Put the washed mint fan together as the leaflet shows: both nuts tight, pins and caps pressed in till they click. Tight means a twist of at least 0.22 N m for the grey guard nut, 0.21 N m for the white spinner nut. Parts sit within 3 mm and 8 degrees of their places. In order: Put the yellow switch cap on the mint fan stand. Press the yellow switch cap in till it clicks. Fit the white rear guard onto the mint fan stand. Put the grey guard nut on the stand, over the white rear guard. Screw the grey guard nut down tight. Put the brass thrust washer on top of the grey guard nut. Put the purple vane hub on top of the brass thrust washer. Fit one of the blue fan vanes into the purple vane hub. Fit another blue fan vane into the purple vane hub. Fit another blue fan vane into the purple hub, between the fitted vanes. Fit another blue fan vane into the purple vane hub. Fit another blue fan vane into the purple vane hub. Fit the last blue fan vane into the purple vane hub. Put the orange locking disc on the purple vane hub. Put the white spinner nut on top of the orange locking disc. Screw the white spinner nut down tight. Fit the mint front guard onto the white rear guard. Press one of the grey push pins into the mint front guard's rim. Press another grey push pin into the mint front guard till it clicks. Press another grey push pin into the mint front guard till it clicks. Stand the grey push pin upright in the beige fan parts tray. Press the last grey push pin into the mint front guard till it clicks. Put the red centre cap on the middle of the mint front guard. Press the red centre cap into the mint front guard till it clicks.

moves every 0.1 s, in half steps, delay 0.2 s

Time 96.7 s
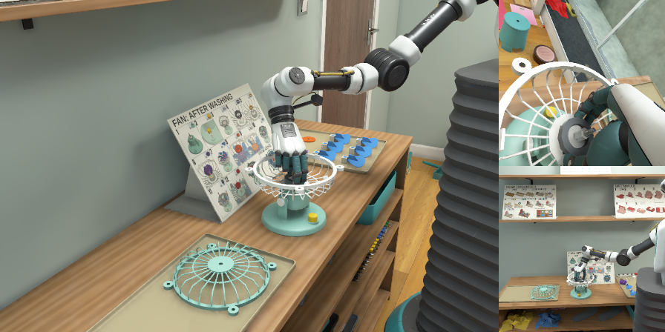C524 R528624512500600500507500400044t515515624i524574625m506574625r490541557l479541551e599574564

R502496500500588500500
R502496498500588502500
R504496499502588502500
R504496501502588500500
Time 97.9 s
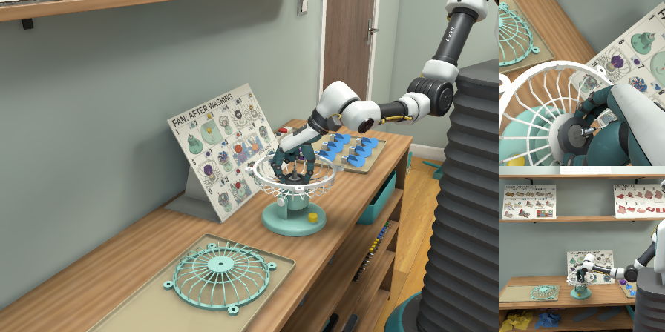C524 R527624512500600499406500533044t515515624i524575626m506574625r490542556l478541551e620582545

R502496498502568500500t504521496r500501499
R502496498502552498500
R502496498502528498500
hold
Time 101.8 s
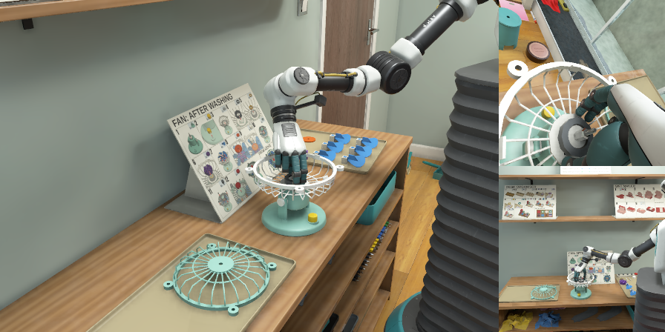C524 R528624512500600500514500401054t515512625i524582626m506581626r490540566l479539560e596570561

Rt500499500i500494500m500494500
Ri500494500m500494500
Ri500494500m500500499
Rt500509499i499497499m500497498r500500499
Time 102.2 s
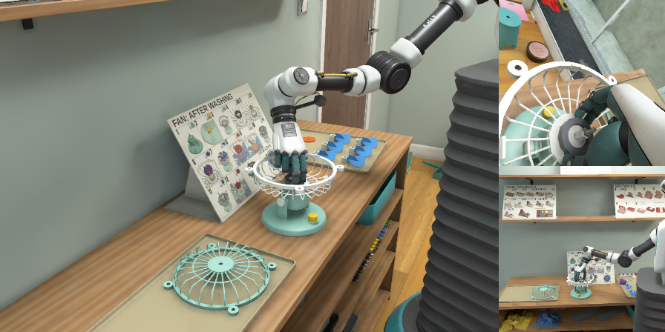C524 R528624511500600500514500401048t515512625i524575626m506575626r490540566l479539560e596570561

Rt501517498i499495499m500494498r500500497l500500498
Rt501523496i499491498m500490498l501500497
Rr500500497
Rt501521496i499488498m500488497r500500497l501501497
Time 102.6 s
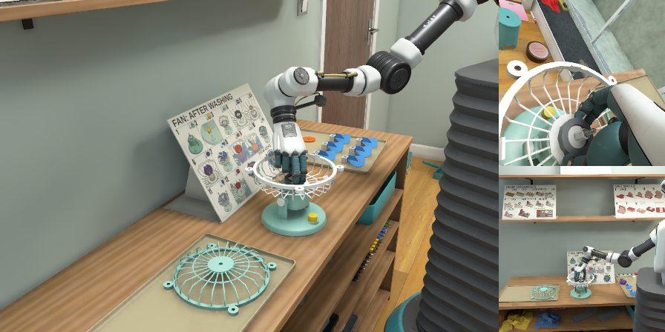C524 R528624512500600500514500401045t515515624i524575626m506575625r490540564l479539558e596570561

hold
Rr500500497l500500498
Rl500500498
R504496501500504500500r499500497l500500498
R504496501500522500500
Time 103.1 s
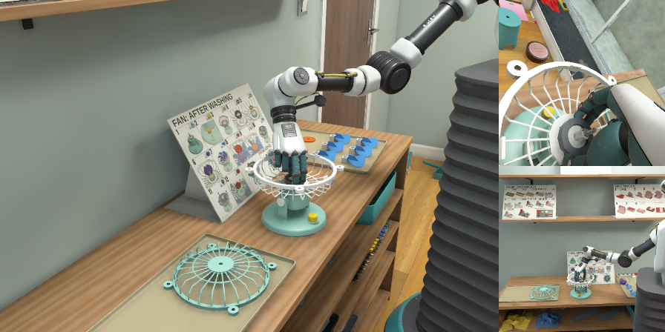C524 R528624512500600500514500401044t515515624i524574626m506574625r491540560l479539554e596570561

R502496498500546500500r500501498l500501498
R502498500500570500500
R502498500500586500500
R502498500502592500500t503522496r499501499l500501499
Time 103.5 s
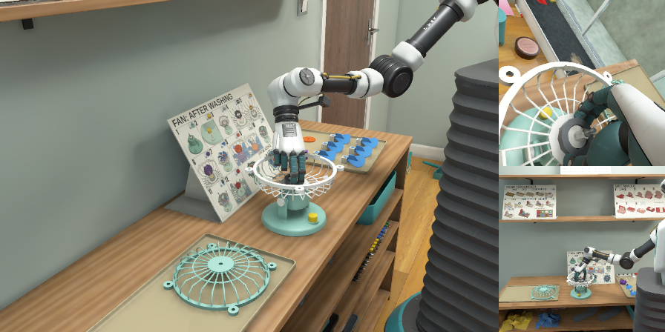C524 R528624511500600500484500401044t515515624i524574626m506574625r490541557l479540552e602577565

R502498500502594500500
R502498500502596500500
R504498501502596500500r500502499l500501500
R504498501502596500500
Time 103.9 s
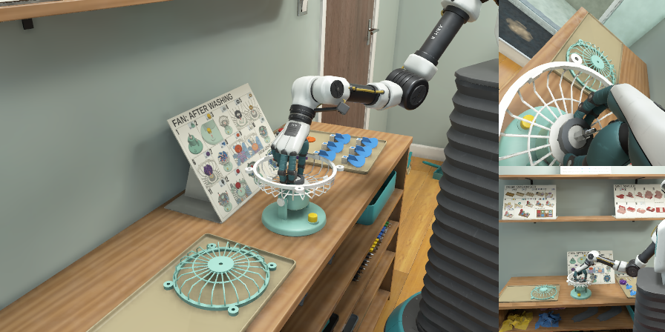C524 R527624512501600500426500432044t515515624i524574626m506574625r490542556l478541551e615585563

R504498501502596500500
R504498501502596500500
R504498501502596500500
R504498499502596498500
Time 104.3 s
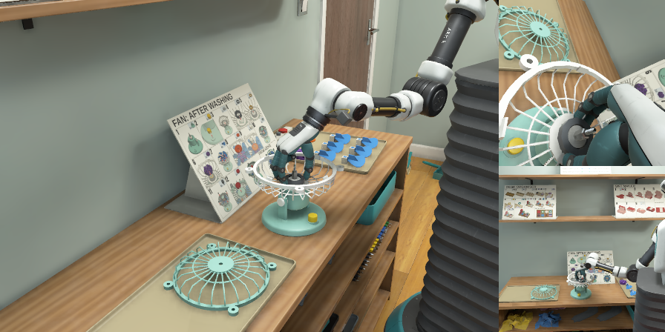C524 R527624512501600499401500487044t515515624i524574626m506574625r490543556l478542551e622585552

R504498499502596498500
R504498499502594498500
R504498499502590498500
R506498499502576498500
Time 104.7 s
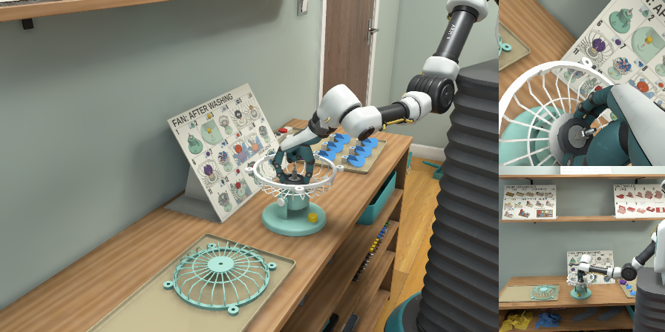C524 R527624512500600499420501559044t515515624i524574626m506574625r490543556l478542551e616577540

R506498499502558498500
R504496499500532498500
hold
hold
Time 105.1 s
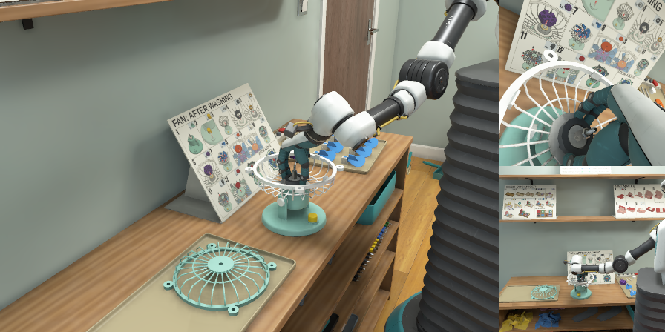C524 R527624512500600500450500587044t515515624i524574626m506574625r490543556l478542551e608565532

Rt502516497i499492498m500492498
R504498499t500506500i499497500m500497500
Rt500499500i500501500m500501500
Rt500497500i500503500m500503500
Rt500495500i500505500m500505500
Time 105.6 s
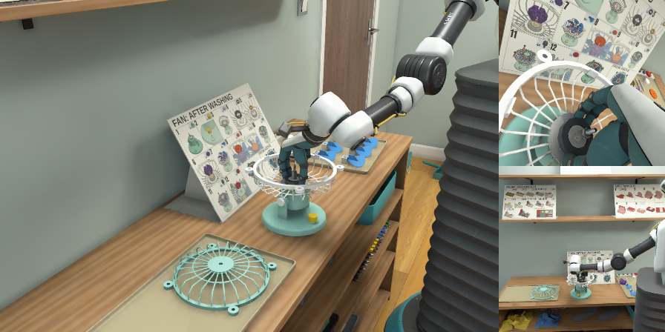C524 R527624512500600500451500587047t515514624i524575626m507576626r490543556l478542551e608565532

Rt500495500i499508500m500507500r500498504l501498503
Rt500499500i499505500m500505500l500499503
Rr500498506l501498505
R502494500500498500500t500502500i500499500m500500499l500499503
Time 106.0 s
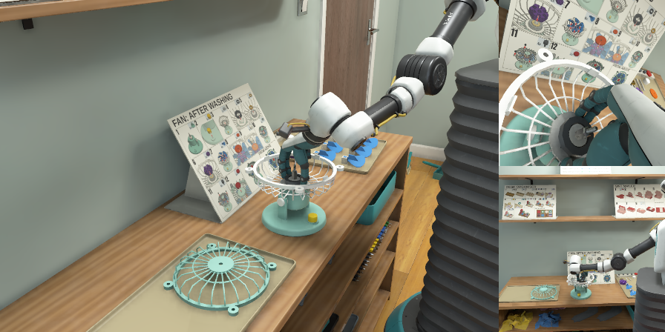C524 R528625512501600500451500587059t515509624i524583626m507583626r490541559l478541553e608565532

R502496500500480500500m500499500r500500504
R502496500500456500500r500500502l500500502
R504498501500430500500r500500502
R504496501500410502500r500500502
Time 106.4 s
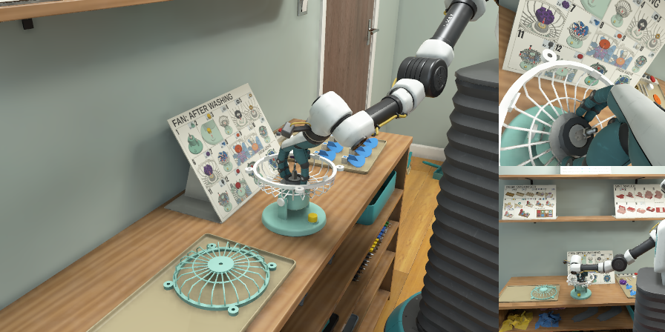C524 R527625512501600500439501579056t515511624i524582626m507582625r490541564l478540557e611570535

R504496501500400502500l501500502
R502496500500394502500
R500496500500394500500
R500498500500394500500
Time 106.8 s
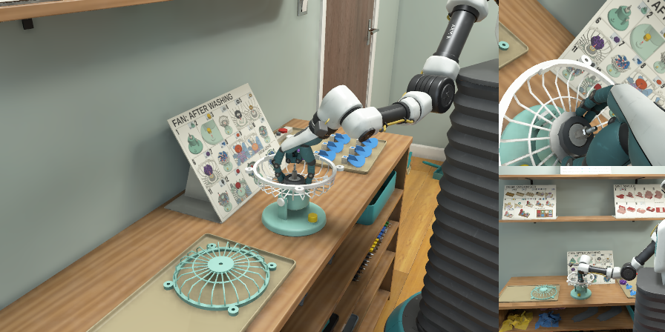C524 R528625512501600500401501512056t515511624i524582626m507582626r490541566l479539559e621583546

R500496498498396500500
R502496498498396500500
R504496499498394500500
R504496499498392500500
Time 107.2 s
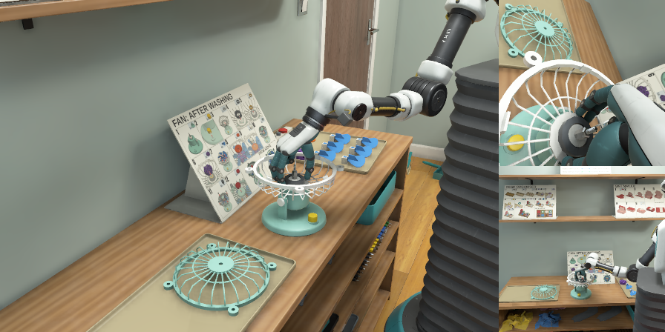C524 R528625512500600501419501441056t515511624i524582626m507582626r490541566l479540559e618586559

R502496498498396500500
R502496498498402498500
R502496498498420498500
R502494498498440498500
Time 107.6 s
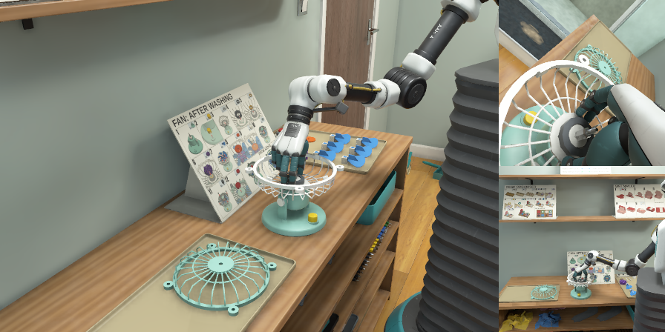C524 R528625512499600501472501404056t515511624i524582626m507582626r490541566l479540559e605580565

R504494499498464498500
hold
hold
hold
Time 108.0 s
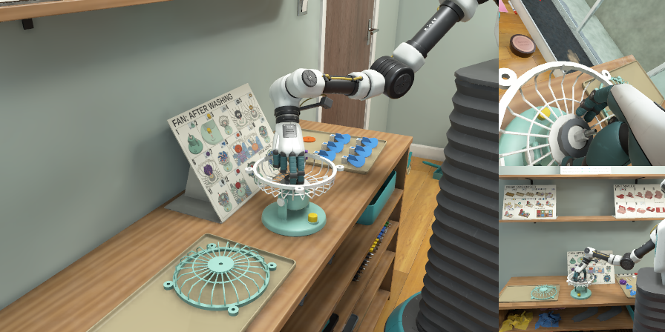C524 R528624511500600500501500400056t515511624i524582626m507582626r490541566l479540559e599574563

Rt500504500i500497500m500496500
Rt500505500i500496500m500495500
Rt500505500i500495500m500495500
Rt500499500i500494500m500494500
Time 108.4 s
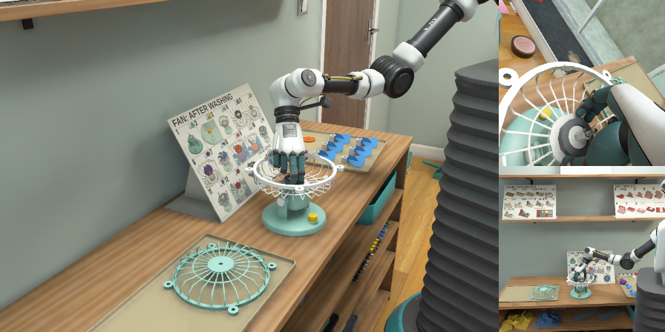C524 R528624511500600500500500400050t515513625i524579626m507578626r490541566l479540559e599574563

Ri500494500m500494500
Ri500493500m500499500
Rt500508499i500497499m500498499
Rt500517498i499495498m500495498r500500497l500500498
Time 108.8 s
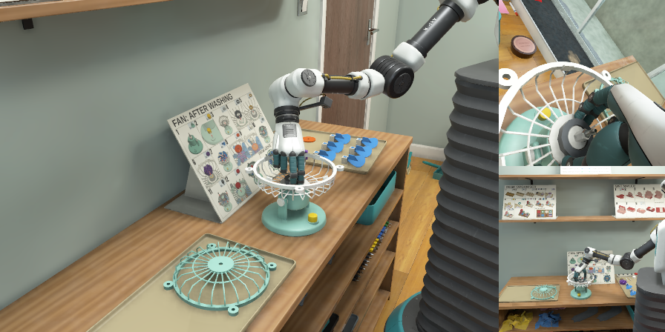C524 R528624511500600500500500400048t515511625i524573626m507575626r490541566l479540559e599574563

Rt501523496i499492498m499491497
Ri499490498m499490497r500500497l501500497
Rt501522496i499489498m500489497r500500497
Rl501501498
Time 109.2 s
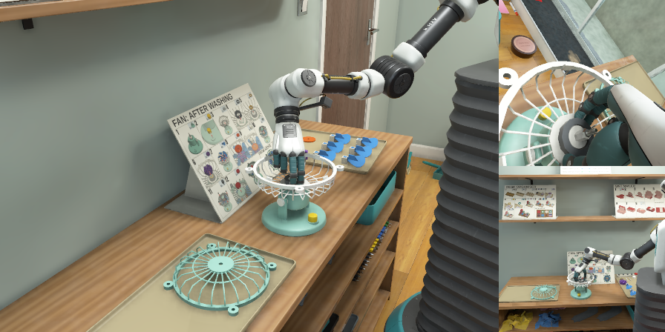C524 R528625511501600500500500400045t516515624i524574625m506574625r490541562l479540557e599574563

Rr500500497l500500498
R502496500500518500500
R502496502500540500500r500501497l500500498
R502496502500562502500
R502498502502580502500r500501498l500501498
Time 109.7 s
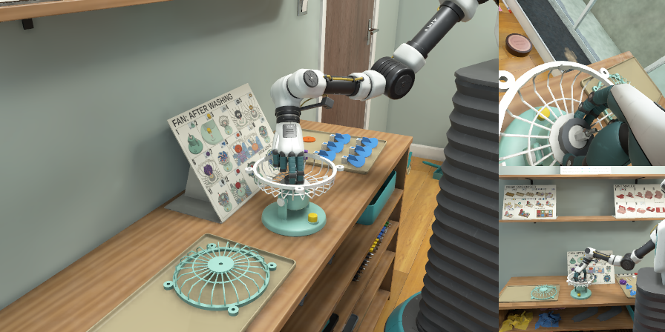C524 R528625511501600500487500401044t515515624i524574625m507574625r490541559l479540554e602577565

R502498502502590500500
R502498502500592500500r499501498
R502498502500592500500m499488497l500501499
R502498502502592500500
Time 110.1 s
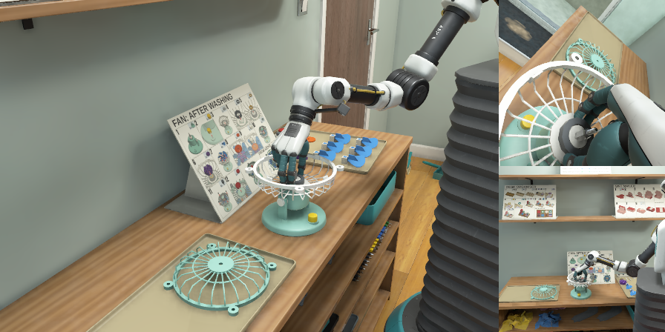C524 R527625512501600499426500432044t515515624i524574625m507575625r490542556l478541552e614585564

R502498502502592500500
R504498503502594500500
R504498503502592500500
R504498503502592500500
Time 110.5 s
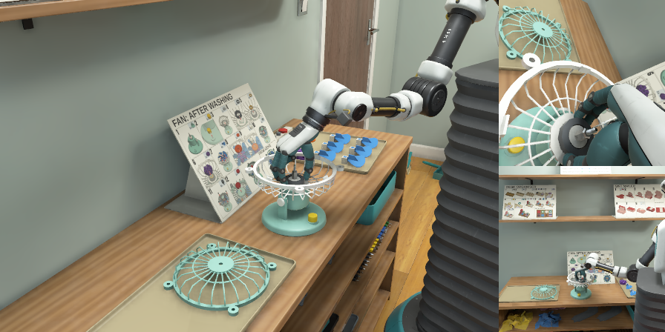C524 R527625512500600499400500492044t515515624i524574625m506575625r490542556l478542551e621586553

R504498501502592500500
R504498501502592500500
R504498501502592498500
R504498501500590498500
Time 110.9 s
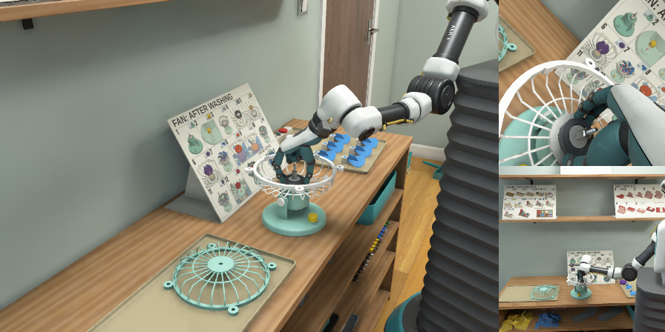C524 R527625512500600500417500555044t516515624i524574625m506574625r490542556l478542551e618579542

R506498501500576500500
R506498501500560500500
R504496501500536500500
hold
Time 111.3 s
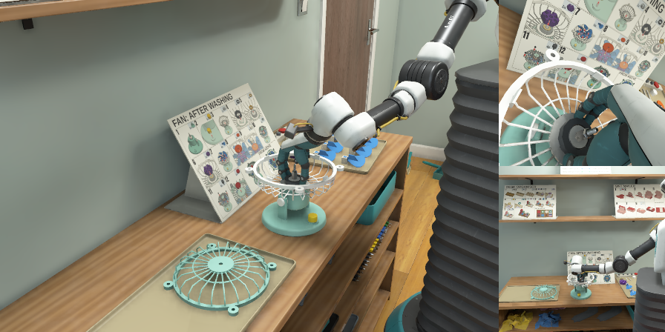C524 R527625512500600500454500589044t515515624i524574625m506574625r490542556l478542551e608566533

hold
Rt502518497i498490498m500490497r500501500
Rt501508499i499496499m500496499
R504496499t500499500i500501500m500501500r500499500
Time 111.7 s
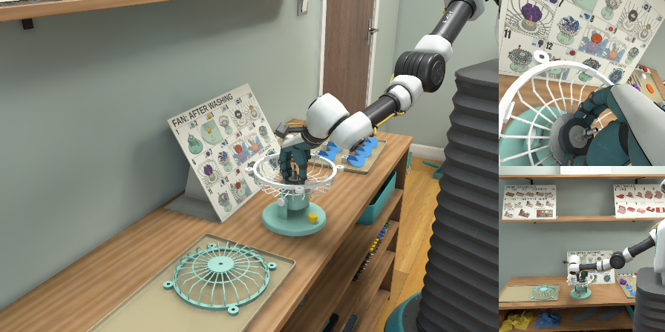C524 R527625512500600500456500590045t516515624i524574625m506574625r490543556l478542551e606563531

Rt499497500i500503500m500503500r500499500
Rt499496500i500504500m500505500
Rt499495500i500507500m500507500r500500503l501498502
Rt500499500m500507500r500499504l501498503
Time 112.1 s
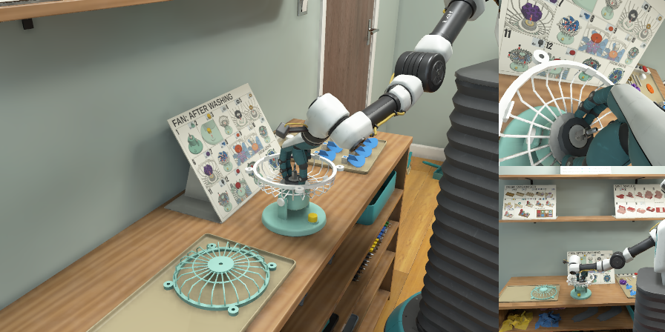C524 R528625512500600500456500590053t515511624i524578625m506578625r490542556l478542551e606563531

Rt500501500i500503500m500506500r500499507l500498505
Rl500499504
R502498500500484500500r500499504
R502498500500460500500r500500502l501500502
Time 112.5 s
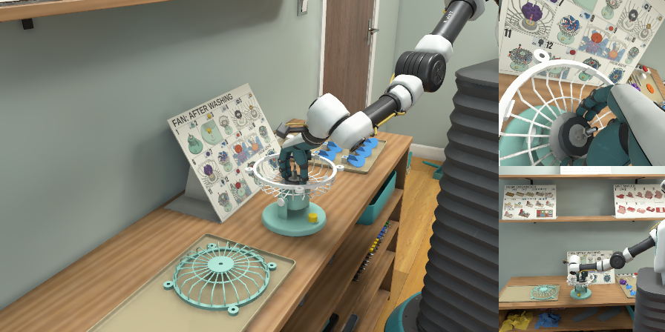C524 R528625512500600500456500590058t515511624i524582625m506585625r490541563l478539556e606563531

R504498501500436500500m500498500r500500502
R504498501500418500500l501500502
R502498500500404500500m500497500
R502498498498394500500l500500501
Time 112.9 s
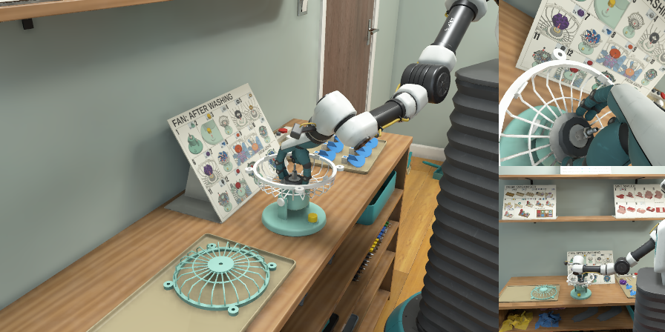C524 R527625512501600500418500558057t515511624i524583625m506583625r490540566l479539559e615575538

R502498498498394500500
R502498500500396502500
R502498500500396502500
R502498498498396500500
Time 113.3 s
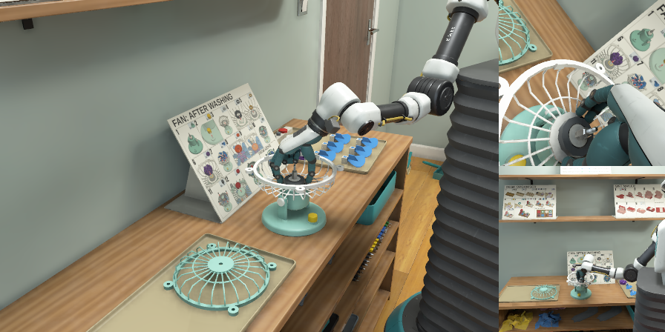C524 R527625512501600501400501495056t515511624i524583625m506582625r490540566l479539559e622585551

R502498498498394500500m500501500
R502498498498392500500
R504498499498394498500
R504496499498398498500
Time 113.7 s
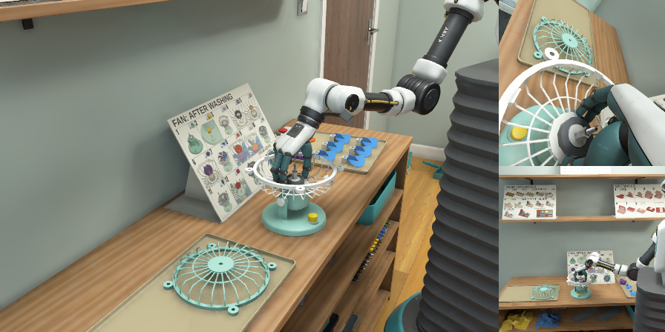C524 R527625512500600501431500428057t515511624i524583625m506582625r490540566l479539559e614585563

R504496499498414498500i500499500
R504496499498434498500
R504496499498456500500
hold
